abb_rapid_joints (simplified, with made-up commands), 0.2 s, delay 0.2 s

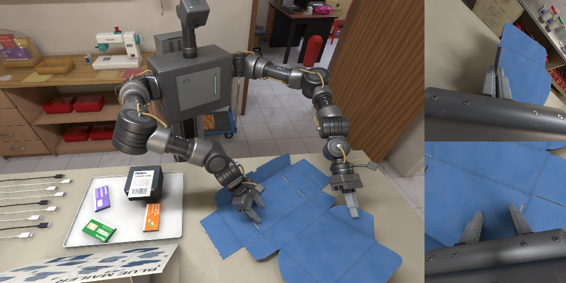R joints 104 17 -121 92 -32 -10 -54, 661 -49 858, 47 38 -79, 62 -78 0, 50. L joints 95 25 -111 65 -17 -10 -42, 844 173 935, 81 -33 -49, -12 -90 41, 3. Torso joints 628. Base. Camera 905 -374 1544, -64 36 -68, 50 87 -1
T_ROB_R: MoveAbsJ [104.0,17.0,-121.4,92.2,-32.3,-10.1,-53.5], v10, fine, tool0;
T_ROB_R: g_MoveTo 49.5;
T_ROB_L: MoveAbsJ [94.6,24.9,-110.9,65.1,-17.2,-10.0,-42.2], v10, fine, tool0;
T_ROB_L: g_MoveTo 2.9;
Set_torso [628.3];
Set_base [0.0,0.0,0.0];

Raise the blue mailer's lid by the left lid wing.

T_ROB_R: MoveAbsJ [103.1,16.5,-121.8,91.1,-32.2,-9.8,-53.9], v40, fine, tool0;
T_ROB_R: g_MoveTo 49.6;
T_ROB_L: MoveAbsJ [99.2,38.9,-117.4,97.5,4.4,-30.9,-64.7], v800, fine, tool0;
T_ROB_L: g_MoveTo 4.9;
